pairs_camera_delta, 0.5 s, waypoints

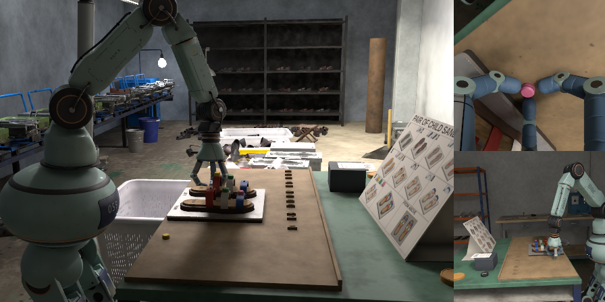R -51 121 1477, 0 100 4, 91 -2 40, 23, tips 0 -20 132, 17 10 132, -17 10 132. Base. Camera 1299, -1 -98 -21

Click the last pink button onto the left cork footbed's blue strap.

position x=+0 y=+2 z=-2 rotation rx=-0.1 ry=+0.0 rz=+0.0 grip=-10 thumb thumb_x=+0 thumb_y=+3 thumb_z=+0 index index_x=-5 index_y=-3 index_z=+0 middle middle_x=+4 middle_y=-3 middle_z=+0 | base forward=+0 left=+0 turn_left=+0.0
